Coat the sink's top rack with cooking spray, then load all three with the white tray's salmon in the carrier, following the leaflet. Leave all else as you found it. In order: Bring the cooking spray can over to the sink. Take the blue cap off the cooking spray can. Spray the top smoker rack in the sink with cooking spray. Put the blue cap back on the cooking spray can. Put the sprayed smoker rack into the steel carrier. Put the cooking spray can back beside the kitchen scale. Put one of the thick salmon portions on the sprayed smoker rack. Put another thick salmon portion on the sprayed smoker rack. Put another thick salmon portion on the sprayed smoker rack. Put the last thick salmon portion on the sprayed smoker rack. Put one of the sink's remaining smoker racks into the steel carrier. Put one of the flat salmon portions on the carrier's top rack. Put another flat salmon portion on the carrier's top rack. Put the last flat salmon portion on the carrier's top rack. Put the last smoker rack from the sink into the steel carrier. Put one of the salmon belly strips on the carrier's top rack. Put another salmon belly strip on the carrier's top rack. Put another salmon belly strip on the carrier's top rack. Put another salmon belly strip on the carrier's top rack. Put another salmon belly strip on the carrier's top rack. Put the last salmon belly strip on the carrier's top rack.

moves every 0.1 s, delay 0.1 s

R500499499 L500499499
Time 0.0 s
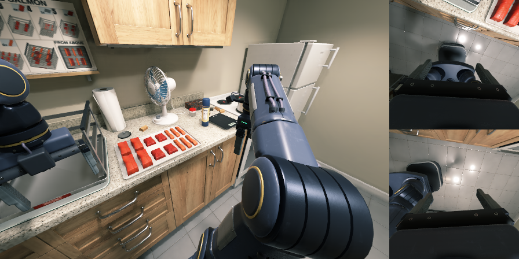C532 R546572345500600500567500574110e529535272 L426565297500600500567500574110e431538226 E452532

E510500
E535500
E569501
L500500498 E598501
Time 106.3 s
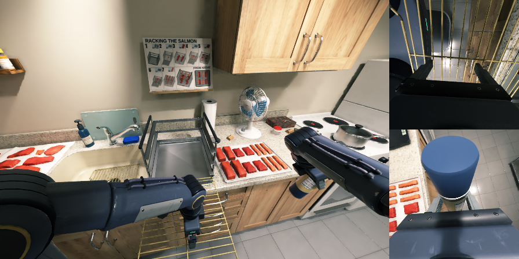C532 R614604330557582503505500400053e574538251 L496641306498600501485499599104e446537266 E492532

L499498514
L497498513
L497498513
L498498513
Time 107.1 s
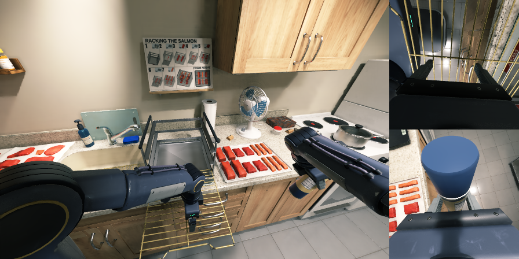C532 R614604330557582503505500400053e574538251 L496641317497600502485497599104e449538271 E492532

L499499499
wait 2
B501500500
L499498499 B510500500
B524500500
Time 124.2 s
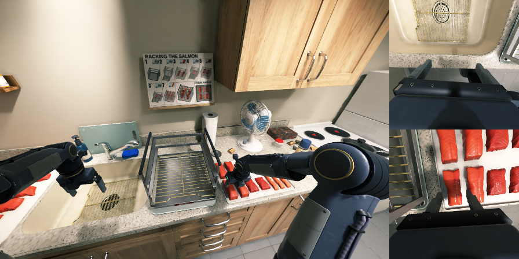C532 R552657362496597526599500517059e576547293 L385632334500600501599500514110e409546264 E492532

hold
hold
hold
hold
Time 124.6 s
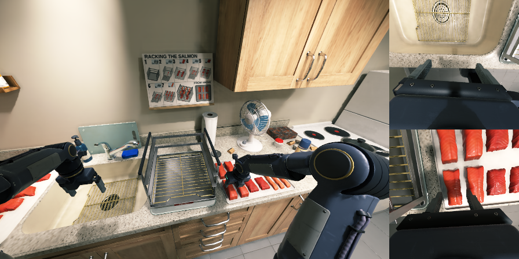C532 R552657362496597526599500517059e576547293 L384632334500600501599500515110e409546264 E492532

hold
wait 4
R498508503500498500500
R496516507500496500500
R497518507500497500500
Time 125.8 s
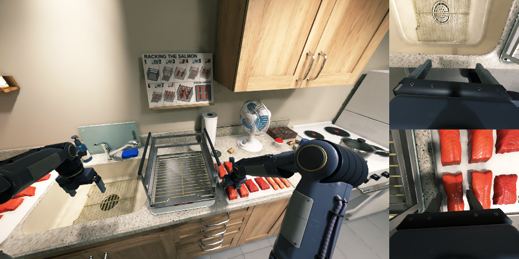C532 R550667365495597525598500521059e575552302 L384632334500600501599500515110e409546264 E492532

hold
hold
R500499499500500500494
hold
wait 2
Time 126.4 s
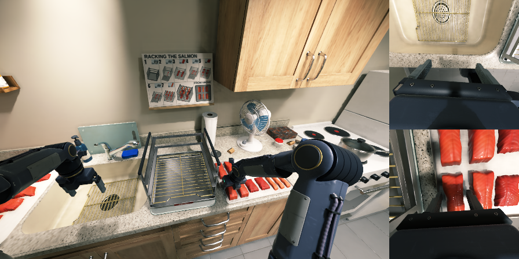C532 R550668366495597525598500521059e574552303 L384632334500600501599500515110e409546264 E492532

R500500499500500500494
hold
R501500499500500500494
hold
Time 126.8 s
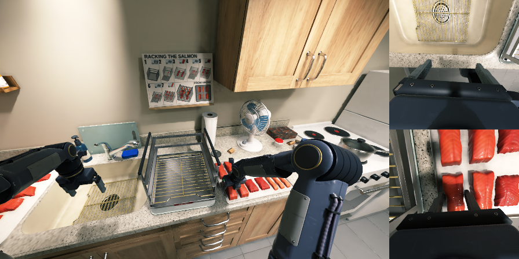C532 R550668366495597525598500521050e574552303 L384632334500600501599500515110e409546264 E492532

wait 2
R501491499
R501482499
R500471500
R500462500
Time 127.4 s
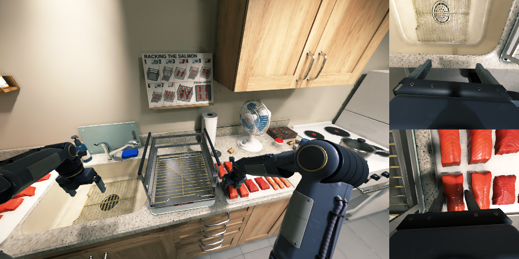C532 R550665365495597525598500521050e575551301 L384632334500600501599500515110e409546264 E492532

R499456501
R499453503
R499450505
R499447506
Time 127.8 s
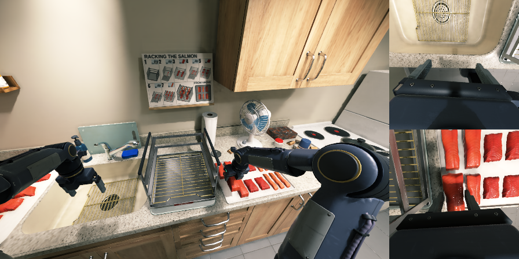C532 R550647366495597525598500521050e576546291 L384632334500600501599500515110e409546264 E492532

R499446507
R498446507
R498446506
R497446506
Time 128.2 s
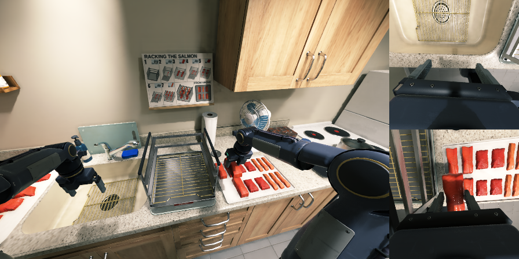C532 R549624370495597525598500521050e575543284 L384632334500600501599500515110e409546264 E492532

R491449505
R483451505
R471460503500501500500
R459471501500502500500
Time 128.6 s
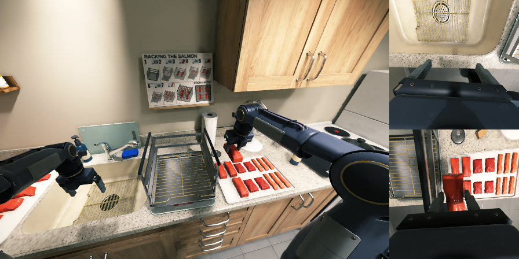C532 R545601372495597525598500521050e573542283 L384632334500600501599500515110e409546264 E492532

R452483499501502500500
R448493497501502500500
R448502495500502500500
R449510495500502501500e482505519
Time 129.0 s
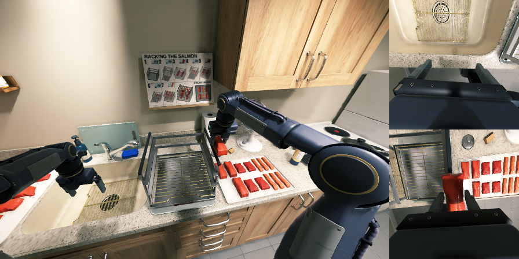C532 R525593372496597526598500518050e567542289 L385632334500600501599500515110e409546264 E492532

R452519495
R455526495500501500500
R460531495
R464536495
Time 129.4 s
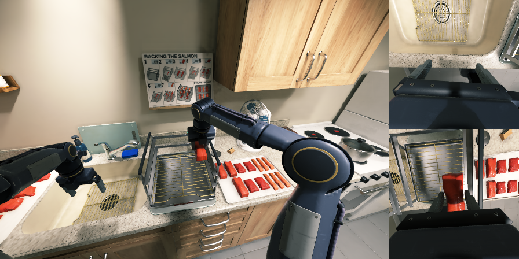C532 R503600371496597525599500515050e558544297 L385632334500600501599500515110e409546264 E492532

R466540494
R468540495
R467540495
R467540495
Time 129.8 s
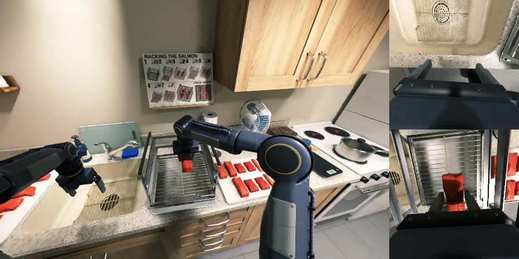C532 R488618369497597525599500515050e549548304 L385632334500600501599500515110e410546264 E492532

R468540495
R468540495
R468540495
R471538495e473520515
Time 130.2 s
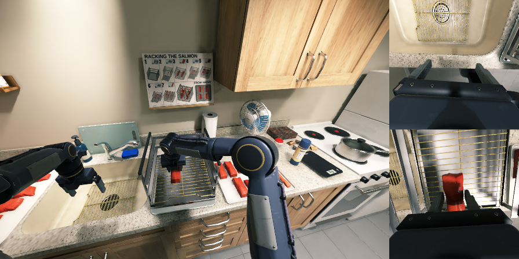C532 R473636367497597525599499515050e536554311 L385632334500600501599500515110e410546264 E492532

R479534496
R488528497
R495520498
R500512499
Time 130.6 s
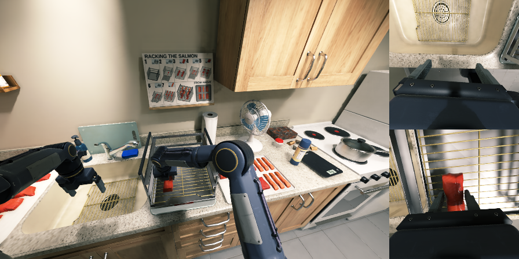C532 R463652366497597525599500515050e527561315 L385632334500600501599500515110e410546264 E492532

R502504499
R502500499
hold
hold
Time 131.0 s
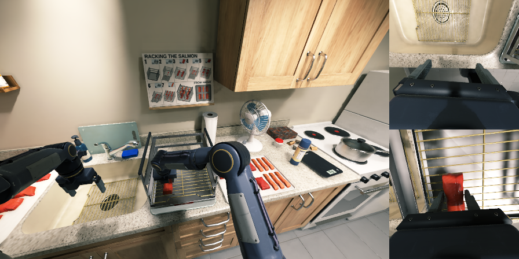C532 R463656365496597525599500515050e526562316 L385632334500600501599499515110e410546264 E492532

R501499499500500500518
hold
hold
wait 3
R502491499
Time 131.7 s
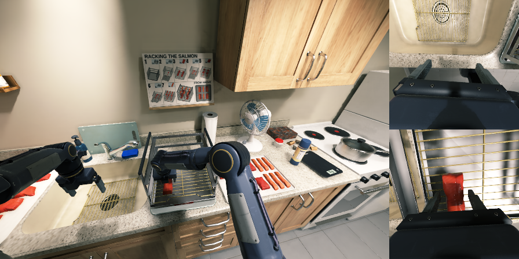C532 R462656365496597525599500515068e525562316 L385632334500600501599499515110e410546264 E492532

R502475498
R507463498
R516458498
R528456501
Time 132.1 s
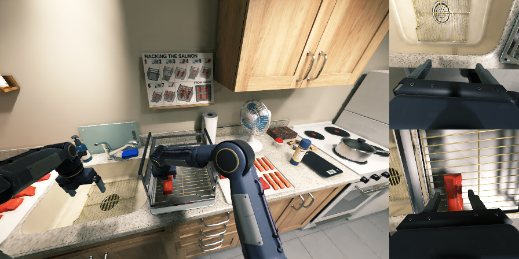C532 R464647365496597526599500515068e528559314 L385632334500600501599499515110e410546264 E492532

R538455502
R544454503
R546453503
R545454503500499500500
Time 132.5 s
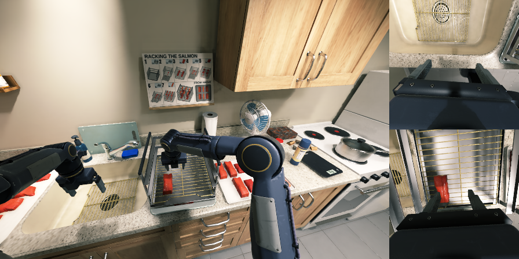C532 R478627366496597526599500515068e542550307 L385632334500600501599499515110e410546264 E492532

R545454503e532490483
R546456503
R548458503
R551464502500500500489
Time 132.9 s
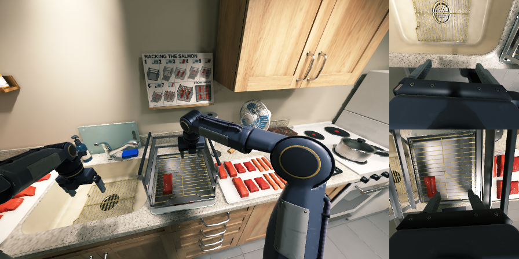C532 R498607368495597526599500516068e556545298 L385632334500600501599499515110e409546264 E492532

R557472500
R561483498500499499500
R563495496
R563508495
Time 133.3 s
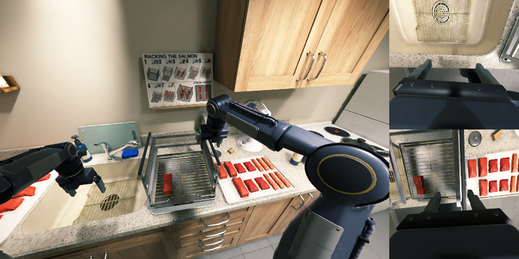C532 R522595369495596526598500517058e567542288 L385632334500600501599499515110e409546264 E492532

R559519495500499500500
R552531495
R542543494
R534552494
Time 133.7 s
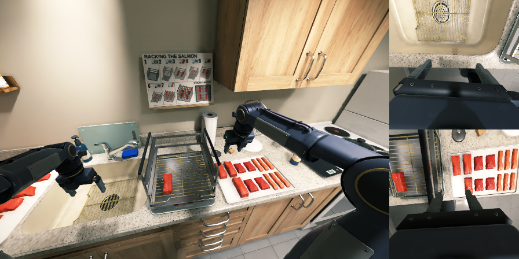C532 R547603367495596526598500519057e575541278 L384632334500600501599499515110e409546264 E492532

R527555495500499500500
R524558494
R523558494
R521554495
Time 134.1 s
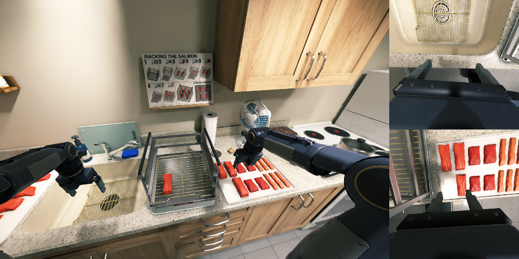C532 R560627365495597525598500520057e577542278 L384632334500600501599500515110e409546264 E492532

R516545497500499500500
R510535499
R506528501
R502522503
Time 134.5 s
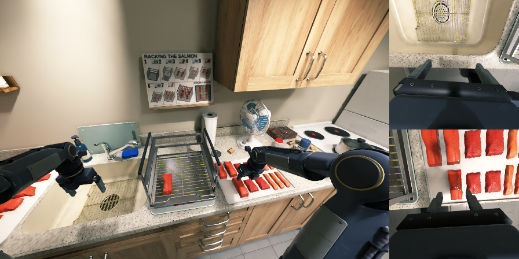C532 R567648364494597525598501521057e579545286 L384632334500600501599500515110e409546264 E492532

R500520504
R499514503
R500506501
hold
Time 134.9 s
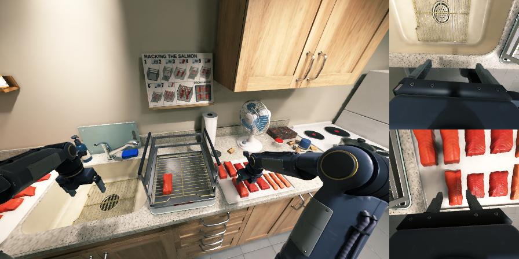C532 R567657366494597525598500521057e580549293 L384632334500600501599500515110e409546264 E492532

R500499499
hold
hold
hold
R500508502
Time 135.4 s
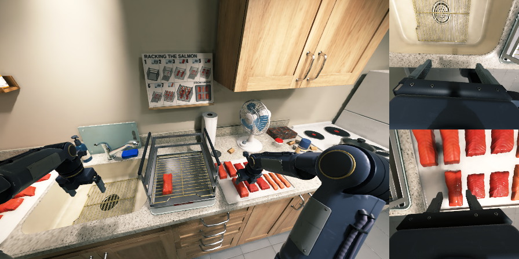C532 R567657366494597525598500520057e580549293 L384632334500600501599500515110e409546264 E492532

R499516505501499499500
R499519506
R499517504500499500500e504510514
R500514502
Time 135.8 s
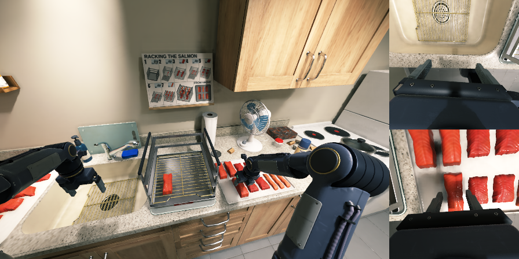C532 R567664368495597526598499522057e580551298 L384632334500600501599500515110e409546264 E492532

R499511501
R499506501
hold
hold
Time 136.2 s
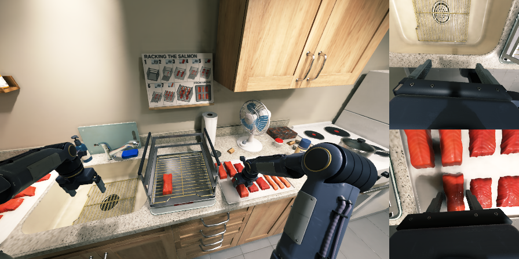C532 R566668369495597525598500522057e581554302 L384632334500600501599500515110e409546264 E492532

R501499499500500500494
hold
R500499499
hold
R500499499500500500494
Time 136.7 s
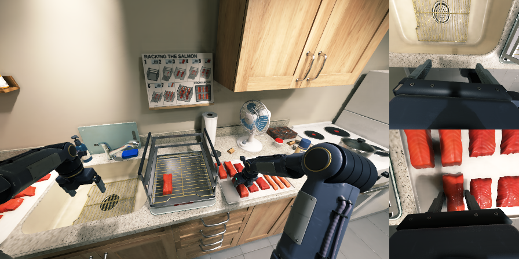C532 R567668369495597525598500522051e581554302 L384632334500600501599500515110e409546264 E492532

hold
hold
hold
R500491499
R500481499501500500504
